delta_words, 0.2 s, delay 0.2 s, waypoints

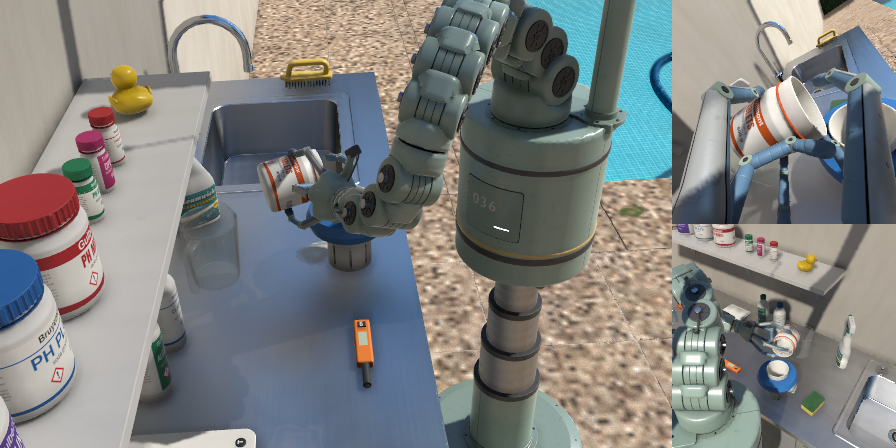R -108 783 1266, -46 27 85, 17 96 -22, 102, tips 0 -57 195, 71 -23 191, 32 45 196, -35 49 196, 37 12 115. Camera 1008, -3 57 82, 100 5 0

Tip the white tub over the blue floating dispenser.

R down 3 away 4 tipnear 2 cw 5 tipleft 7 close 15t500516499i500500500m492489499r508489499l500500500
